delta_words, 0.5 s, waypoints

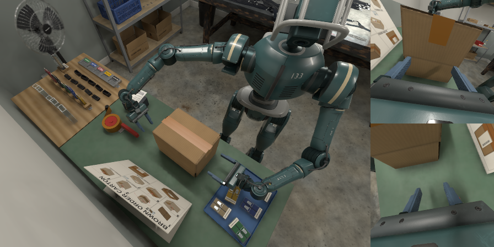R -243 879 529, 39 85 -35, -62 -3 -78, 55. L 125 853 292, -76 18 62, 63 0 77, 102. Base. Camera 1830, -3 85 52, 100 3 0

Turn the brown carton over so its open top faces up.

R right 45 up 10 near 7 tipnear 13 tipright 18 open 3 L right 0 B500500500
